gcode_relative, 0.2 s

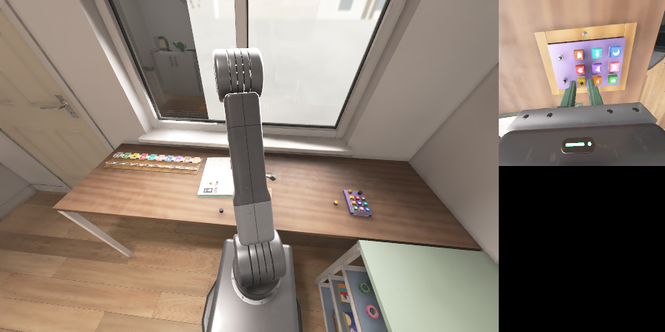R 415 37 51, 0 0 -100, -100 0 0, 22. Base. Camera -87 8 739, 71 7 -70, 10 -100 0

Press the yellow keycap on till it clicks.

G91 G1 X0.0 Y0.0 Z0.0 A0.0 B0.0 C0.0 S0.2
